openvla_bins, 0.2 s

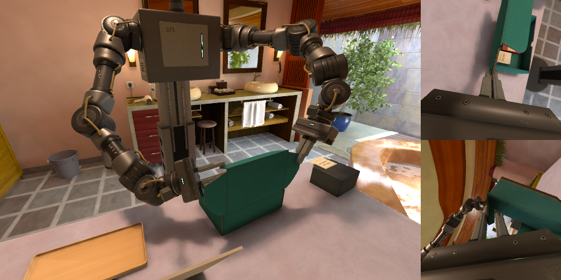R 32 78 499, 94 -31 -14, 29 94 -19, 18. L 270 57 575, -43 89 13, -46 -34 82, 2. Base. Camera 455, -1 -92 -39

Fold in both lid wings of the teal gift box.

104 130 129 137 120 138 62 128 128 128 128 128 128 1 128 128 128
